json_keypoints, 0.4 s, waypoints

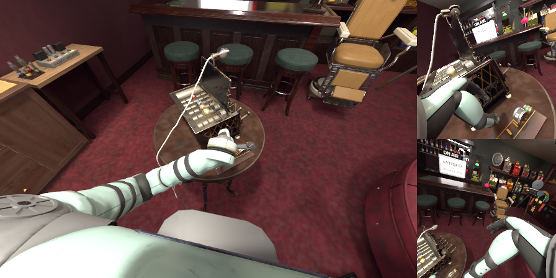R 306 -151 666, 27 40 -87, 82 -57 0, 81, tips 13 -10 103, 18 89 104, 3 90 105. L 418 -9 125, 30 -36 -88, -88 -45 -11, 18, tips 13 -18 104, 13 -61 105, 5 -36 63. Base. Head 11 52. Camera 69 14 588, 60 12 -79, 19 -98 0
{"right": {"points": [273.4, -199.1, 771.2, 264.5, -122.5, 666.4, 347.5, -179.4, 666.1], "thumb": [12.6, -10.3, 103.3], "index": [17.8, 89.0, 104.3], "middle": [3.4, 89.6, 105.3]}, "left": {"points": [382.2, 35.0, 230.4, 401.1, -17.4, 122.4, 434.8, -0.1, 126.7], "thumb": [12.7, -18.0, 104.2], "index": [12.7, -60.9, 105.2], "middle": [5.4, -36.5, 62.6]}, "base": [0.0, 0.0, 0.000], "head": [0.192, 0.909]}

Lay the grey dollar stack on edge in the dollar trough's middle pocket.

{"right": {"points": [272.8, -199.7, 771.4, 264.1, -123.2, 666.5, 347.0, -180.1, 666.3]}, "left": {"points": [394.2, 7.1, 154.6, 424.6, -58.1, 56.6, 454.1, -32.5, 56.5], "thumb": [12.8, -18.0, 104.2], "index": [12.7, -61.0, 105.2], "middle": [5.4, -36.5, 62.7]}, "base": [0.1, 0.0, 0.000]}
